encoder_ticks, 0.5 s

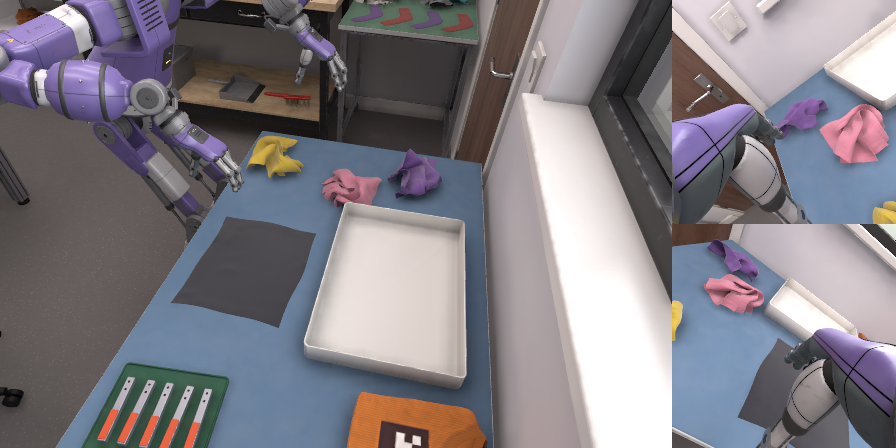R joints -57 70 67 135 55 -48 37, 356 -378 139, 0 0 -100, 100 0 0, 96, tips 15 -12 123, 21 106 124, 4 106 125, -13 107 122. L joints 121 17 -91 104 58 -88 89, 516 -47 241, 0 0 -100, -100 0 0, 96, tips 15 12 123, 21 -106 124, 4 -106 125, -13 -107 122. Torso joints 429. Base. Camera 800 -1091 762, -15 71 -69, 97 24 3
1394,2847,2809,3583,2671,1504,2467,96,15,-12,123,21,106,124,4,106,125,-13,107,122,3423,2237,1013,3237,2703,1046,3057,96,15,12,123,21,-106,124,4,-106,125,-13,-107,122,429,0,0,2048

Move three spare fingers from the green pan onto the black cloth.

1394,2848,2809,3581,2672,1505,2465,96,15,-12,123,21,106,124,4,106,125,-13,107,122,3423,2235,1013,3234,2703,1046,3057,96,15,12,123,21,-106,124,4,-106,125,-13,-107,122,429,1,-69,2048
